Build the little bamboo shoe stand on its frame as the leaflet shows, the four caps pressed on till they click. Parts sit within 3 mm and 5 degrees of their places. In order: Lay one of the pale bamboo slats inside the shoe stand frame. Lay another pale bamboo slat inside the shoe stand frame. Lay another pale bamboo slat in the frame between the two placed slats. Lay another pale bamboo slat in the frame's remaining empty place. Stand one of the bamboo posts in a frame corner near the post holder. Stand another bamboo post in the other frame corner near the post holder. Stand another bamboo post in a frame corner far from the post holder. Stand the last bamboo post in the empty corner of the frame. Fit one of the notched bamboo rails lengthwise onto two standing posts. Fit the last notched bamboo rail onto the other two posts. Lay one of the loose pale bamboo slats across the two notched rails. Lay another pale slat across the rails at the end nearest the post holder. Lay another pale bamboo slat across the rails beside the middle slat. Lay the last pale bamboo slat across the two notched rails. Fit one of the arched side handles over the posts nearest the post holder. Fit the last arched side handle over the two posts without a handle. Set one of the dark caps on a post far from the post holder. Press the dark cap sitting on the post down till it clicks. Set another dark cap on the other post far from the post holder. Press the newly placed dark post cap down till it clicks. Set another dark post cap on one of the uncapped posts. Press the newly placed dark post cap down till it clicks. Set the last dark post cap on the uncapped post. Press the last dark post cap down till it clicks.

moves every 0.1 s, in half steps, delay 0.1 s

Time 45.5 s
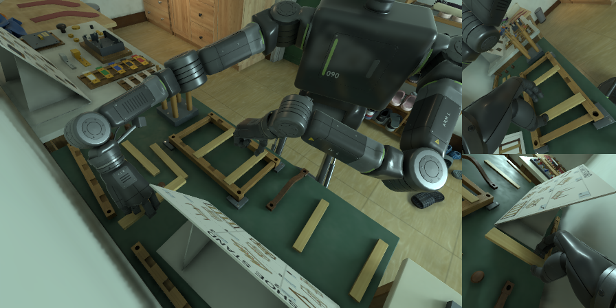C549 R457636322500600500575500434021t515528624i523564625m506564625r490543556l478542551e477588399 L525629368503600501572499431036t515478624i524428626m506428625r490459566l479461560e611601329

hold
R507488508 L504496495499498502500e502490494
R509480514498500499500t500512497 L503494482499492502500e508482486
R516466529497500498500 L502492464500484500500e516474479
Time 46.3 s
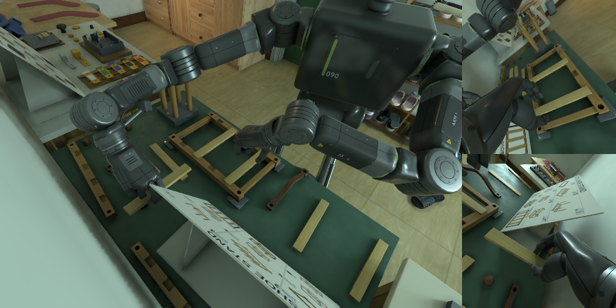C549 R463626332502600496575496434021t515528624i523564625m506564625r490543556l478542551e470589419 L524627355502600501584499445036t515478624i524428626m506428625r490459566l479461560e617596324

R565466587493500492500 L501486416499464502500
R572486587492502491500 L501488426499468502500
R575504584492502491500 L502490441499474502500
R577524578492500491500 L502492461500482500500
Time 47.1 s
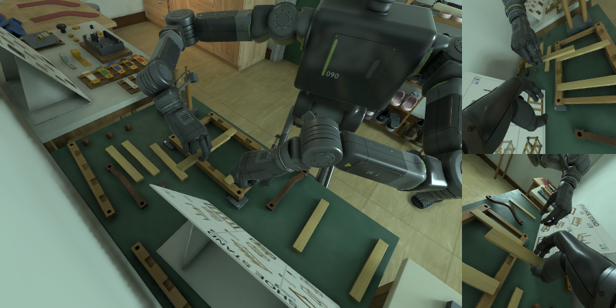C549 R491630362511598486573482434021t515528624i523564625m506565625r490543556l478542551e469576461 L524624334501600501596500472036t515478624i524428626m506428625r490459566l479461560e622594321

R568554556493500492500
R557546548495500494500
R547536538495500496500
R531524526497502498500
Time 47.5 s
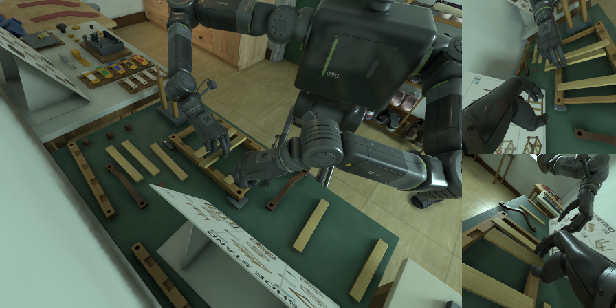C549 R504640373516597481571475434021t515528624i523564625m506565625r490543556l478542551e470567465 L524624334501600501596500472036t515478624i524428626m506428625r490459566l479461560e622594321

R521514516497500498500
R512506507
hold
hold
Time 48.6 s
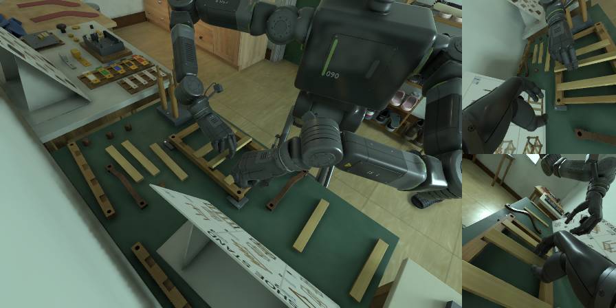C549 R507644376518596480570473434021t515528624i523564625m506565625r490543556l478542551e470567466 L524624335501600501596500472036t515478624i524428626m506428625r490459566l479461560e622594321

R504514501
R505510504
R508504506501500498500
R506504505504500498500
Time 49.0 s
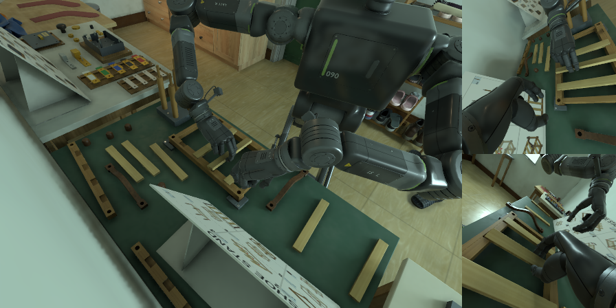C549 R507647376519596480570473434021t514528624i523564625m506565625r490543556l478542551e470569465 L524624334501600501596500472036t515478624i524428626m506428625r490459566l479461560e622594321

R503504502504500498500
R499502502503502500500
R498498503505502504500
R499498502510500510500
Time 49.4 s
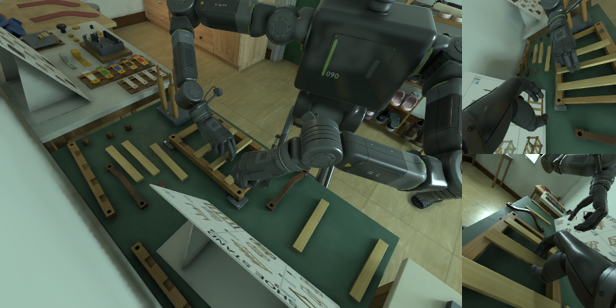C549 R507648377519597483569475432021t514528624i523565625m506565625r490543556l478542551e470569465 L524624334501600501596500472036t515478624i524428626m506428625r490459566l479461560e622594321

R503498500517500518500
R506500495522500521500
R508500493522500521500
R506500492515500516500
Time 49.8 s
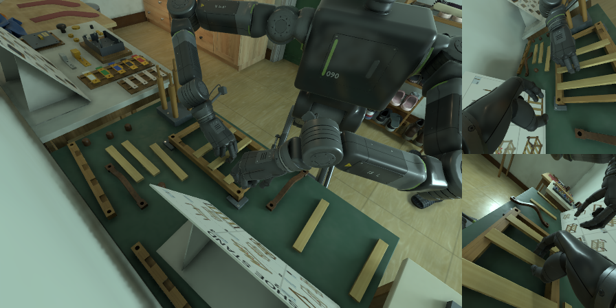C549 R507648376506600496571493430021t514528624i523565625m506565625r490543556l478542551e470575463 L524624334501600501596500472036t515478624i524428626m506428625r490459566l479461560e621594321

R505500494509500512500
hold
R504498498
hold
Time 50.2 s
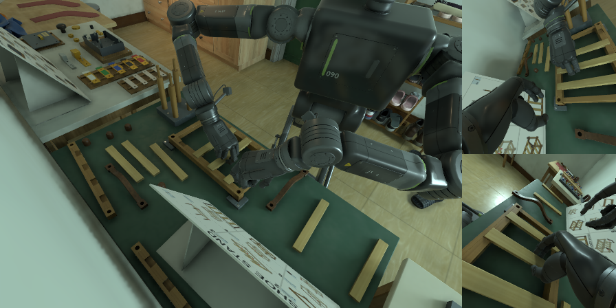C549 R507648376501600500572499430021t515528624i523564625m506564625r490543556l478542551e470578462 L524624335501600501596500472036t515478624i524428626m506428625r490459566l479461560e621594321

hold
Rt501506499i500497500m500497499 L508496493500496500500
R503496500t500501500i500500501m500499500 L515494484499492502500
Rt500499500i500501500m500501500 L527490468499484502500
Rt500499500i500502500m500502500 L539488454500478500500
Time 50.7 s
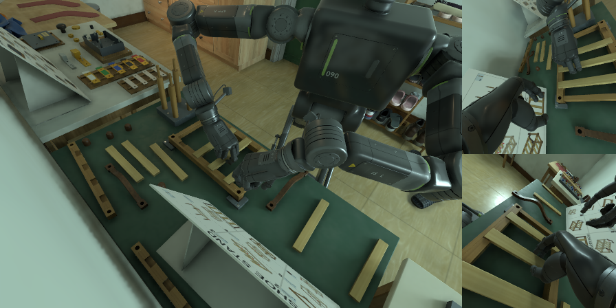C549 R507648376501600500572499430024t515526624i524565626m506565626r490543556l478542551e470578462 L526623331500600501597500478036t515478624i524428626m506428625r490459566l479461560e625594320

Rt500498499i500503499m500503499 L552484437500470500500
R503496500t500498500i500503500m500503500 L560482427500464500500
R503488500t500495500i500505500m500506500r500499504l500499501 L562480421499462502500e563486483
R503476500500498500500t500497500i500503500m500504500 L559480424499464502500
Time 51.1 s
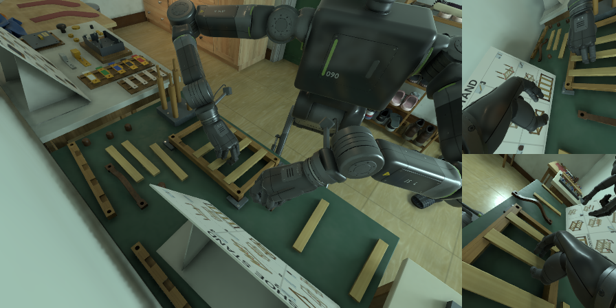C549 R508647376502600500572499430030t515523624i524569625m506569625r490543556l478541551e470577462 L537620317500600501600500501036t515478624i524428626m506428625r490459566l479461560e637592316

R504456498500496500500t500499500l501498505 L552482434498468499500
R510438493500494500500i500501500r500497504l500500504 L543488450498474499500
R516416485500490500500r500498504l500499503 L528490466500482500500
R521400478500488500500l500500502 L520494477500490500500
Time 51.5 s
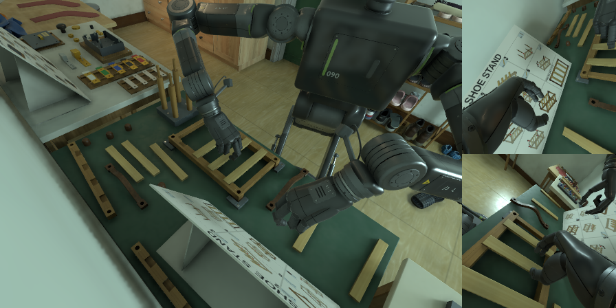C549 R509636374501600500574499433034t515522624i524571625m506572625r490540562l478540556e469575461 L545618306500600500598500519036t515478624i524428626m506428625r490459566l479461560e645591315

R525392476499488502500r500500502e494520468 L510496490
R526392475500488503500r500500502l501500502e490524453
R528392473502488501500r500500502
R529392472500488500500l501500502
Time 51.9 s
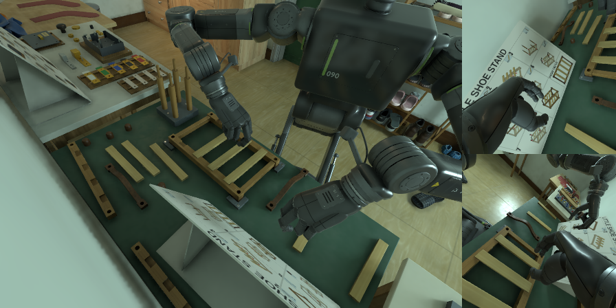C549 R514615369500600500580500440034t515522624i524571625m506572625r490540565l478540558e468580452 L546617305500600500598500521036t515478624i524428626m506428625r490459566l479461560e645590315

R529398472500488500500r500501501
R528404473500488500500
R526416475502490501500
R524434478502492501500l500499501
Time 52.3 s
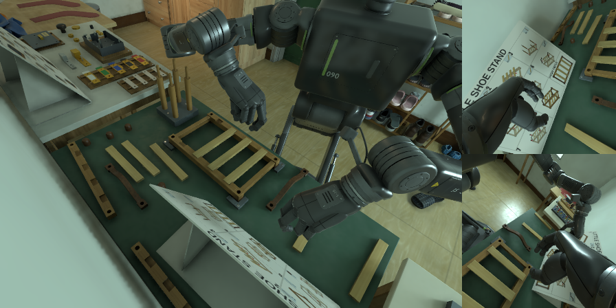C549 R519596363500600500584500446034t515522624i524571625m506572625r490540566l479540559e467584434 L546618305500600500598500521036t515478624i524428626m506428625r490459566l479461560e645590315

R520456483500494500500
R514474488
R508488496
hold
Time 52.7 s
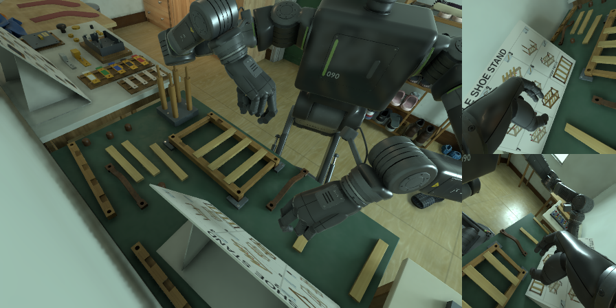C549 R521589360500600500586500449034t515522624i524571625m506572625r490540566l478539560e467584426 L546618305500600500598500521036t515478624i524428626m506428625r490459566l479461560e645590315

hold
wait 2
B500497494
R502498501 B500491483
B500484471
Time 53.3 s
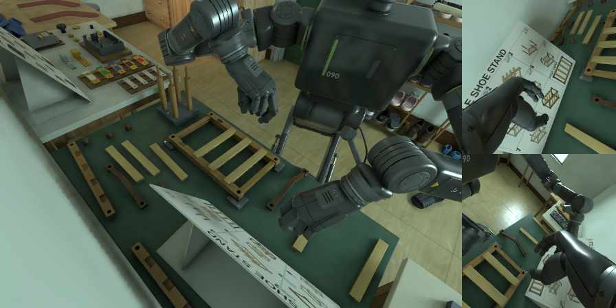C549 R521589361500600500585500448034t515522624i524571625m506572625r490540566l478539560e466584429 L545617306500600500598500520036t515478624i524428626m506428625r490459566l479461560e642590314

B499477459
B499471449
B499466439
B498462432
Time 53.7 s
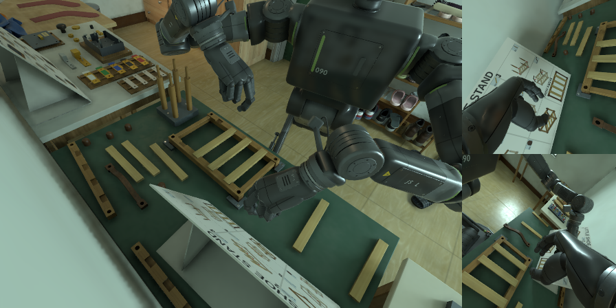C549 R504589377500600500578500437034t515522624i524571625m506572625r490540566l478539560e458584453 L521618318500600500600500507036t515478624i524428626m506428625r490459566l479461560e616590315

B497459426
R503498503499498502500 B497457422
B497455419
R502498501 B497455420
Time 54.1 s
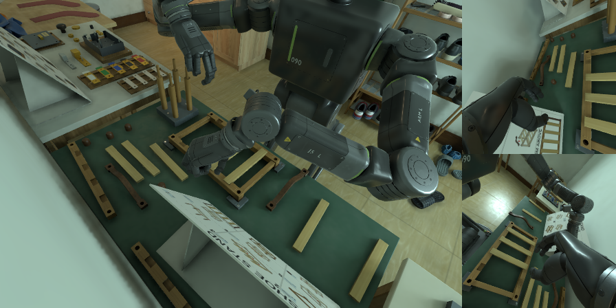C549 R481590407500600500563500422034t515522624i524571625m506572625r490540566l478539560e453583493 L485617347500600500599500485036t515478624i524428626m506428625r490459566l479461560e576590323

B497456421
B497459424
B498461429
B498466437
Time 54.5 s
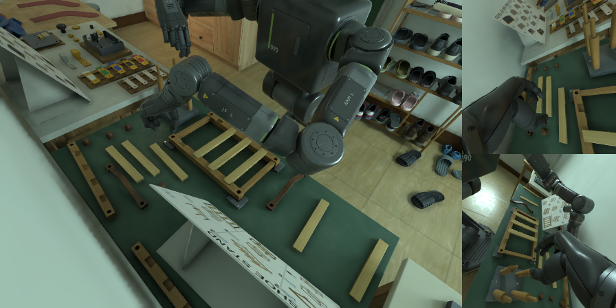C549 R465590444500600500544500410034t515522624i524571625m506572625r490540566l478539560e457584532 L455618384500600500593500464036t515478624i524428626m506428625r490459566l479461560e540590339

B499470446
B499475455
B500481467
B499489480
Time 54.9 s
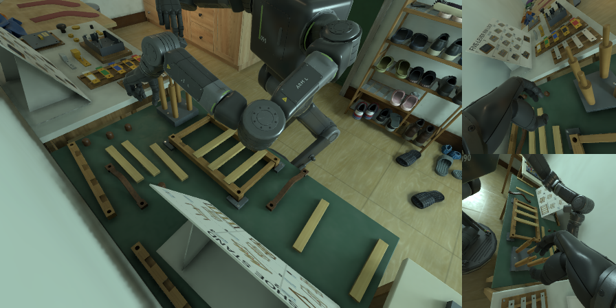C549 R459590469500600500530500405034t515522624i524571625m506572625r490540566l478539560e463584555 L441617411500600500587500450036t515478624i524428626m506428625r490459566l479461560e520590353

B500496491
hold
hold
hold
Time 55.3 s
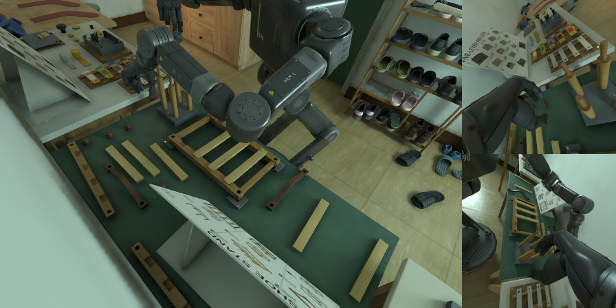C549 R459589473499600500528500404034t515522624i524571625m506572625r490540566l478539560e464584557 L439617415500600500585500448036t515478624i524428626m506428625r490459566l479461560e518590354

hold
hold
hold
hold
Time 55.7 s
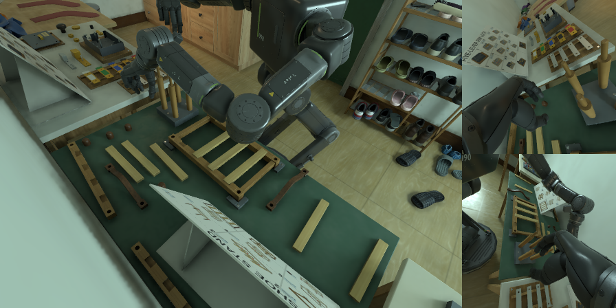C549 R459590473500600500528500404034t515522624i524571625m506572625r490540566l478539560e464584557 L439617416500600500585500448036t515478624i524428626m506428625r490459566l479461560e517590355

hold
R502504498e498510498 L502504500e498512504
R500518500e495530492 L502520500e495542509
R500536500e491554489 L502540500e493572511
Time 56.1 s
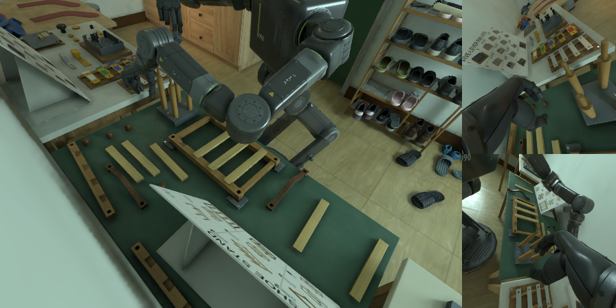C549 R459590473500600500528500404034t515522624i524571625m506572625r490540566l478539560e464586557 L439618416500600500585500448036t515478624i524428626m506428625r490459566l479461560e517594355

R500550498502500498500e489564491 L502552500502500498500e491584511
R502556498e491564493 L500554498e491584509
R504548498500500500500e489560495 L502548498500500500500e491576507
R506538499e487554495 L504538500e488570503
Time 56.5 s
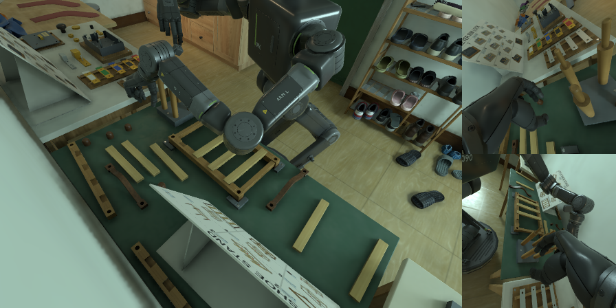C549 R458601473501600501528500404034t515522624i524571625m506572625r490540566l478539560e462599556 L439630415501600501585499448036t515478624i524428626m506428625r490459566l479461560e516611357

R506524499e481548490 L504522502e482562504
R506510501500500502500e485530492 L504508500498500502500e487542506
L502494500
hold
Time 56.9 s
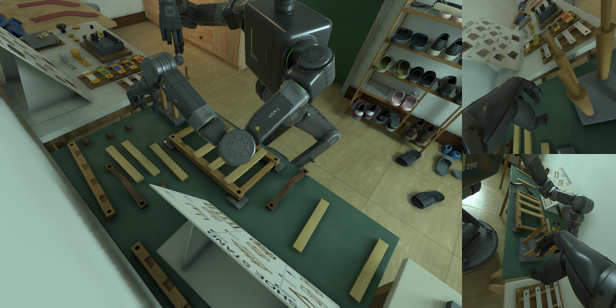C549 R458606473500600500528500404034t515522624i524571625m506572625r490540566l478539560e460605554 L439634416500600500585500448036t515478624i524428626m506428625r490459566l479461560e513619358

hold
hold
hold
L502500498 E508501
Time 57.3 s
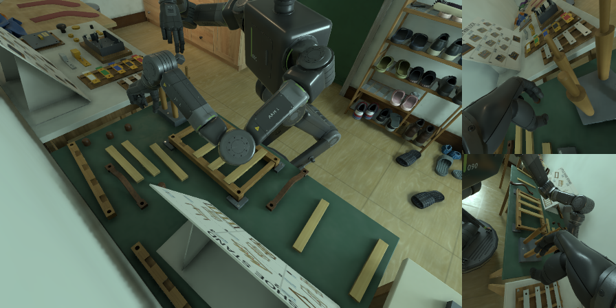C549 R459605473499600500528500404034t515522624i524571625m506572625r490540566l478539560e460605554 L439633416500600500585500448036t515478624i524428626m506428625r490459566l479461560e513619358

E531506
E565513
E599520
E622524
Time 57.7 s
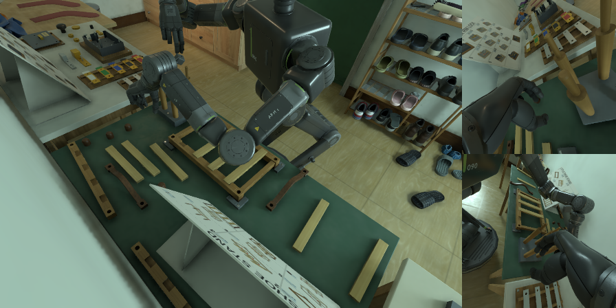C549 R459606473500600500528500404034t515522624i524571625m506572625r490540566l478539560e460605554 L439633416500600500585500448036t515478624i524428626m506428625r490459566l479461560e513619358

E628525
E616523
E587518
hold
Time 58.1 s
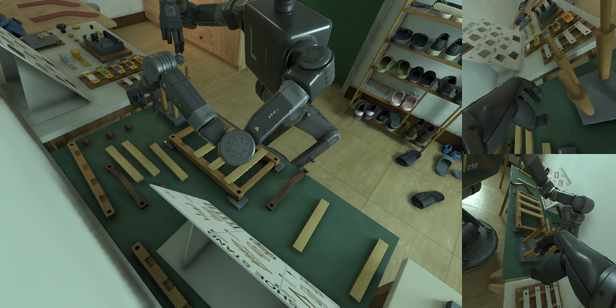C549 R459606473500600500528500404034t515522624i524571625m506572625r490540566l478539560e460605554 L439633416500600500585500448036t515478624i524428626m506428625r490459566l479461560e513619358

hold
hold
hold
hold
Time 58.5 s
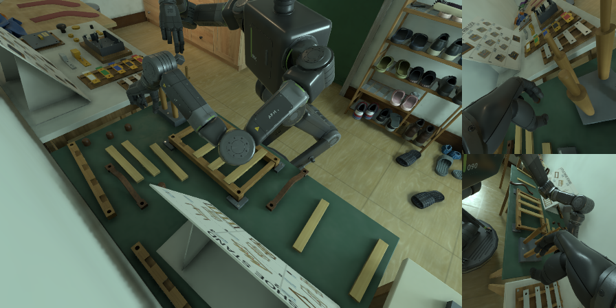C549 R459606473500600500528500404034t515522624i524571625m506572625r490540566l478539560e460605554 L439633416500600500585500448036t515478624i524428626m506428625r490459566l479461560e513619358

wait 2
R502488494 L502498497500496500500
R503476487 L502498491500492500500
R502458471 L501498483500484500500
R502444456 L499500472500476500500
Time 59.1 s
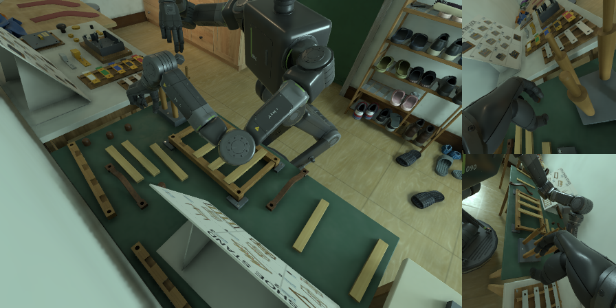C549 R459603472500600500528500404034t515522624i524571625m506572625r490540566l478539560e457603550 L439633415500600500587500451036t515478624i524428626m506428625r490459566l479461560e514619357

R500434439 L499500466500468500500
R498434432 L498500460500464500500
R495446438 L498500460500462500500
R494462449 L498502458500460500500
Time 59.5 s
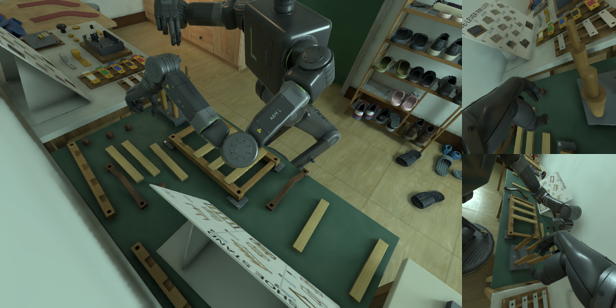C549 R458590460500600500528500404034t515522624i524571625m506572625r490540566l478539560e448596534 L438634408500600500596500472036t515478624i524428626m506428625r490459566l479461560e516620356

R494492465 L498504458500458500500
R496522476 L497504459500458500500
R501556486 L497508462500460500500
R505576494 L497508462499460502500
